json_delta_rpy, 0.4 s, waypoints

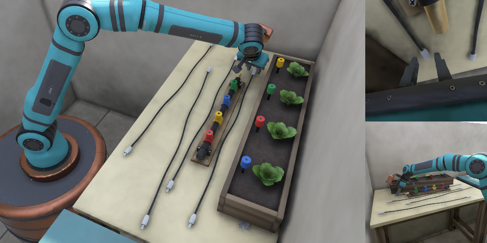R 909 362 30, 18 45 -87, -93 37 0, 32. Camera 843 -642 762, -15 66 -74, 97 23 0

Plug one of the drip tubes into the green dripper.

{"arm": {"position": {"x": 0.9, "y": 0.5, "z": -13.9}, "rotation": {"roll": 0.1, "pitch": -0.1, "yaw": 0.0}}}
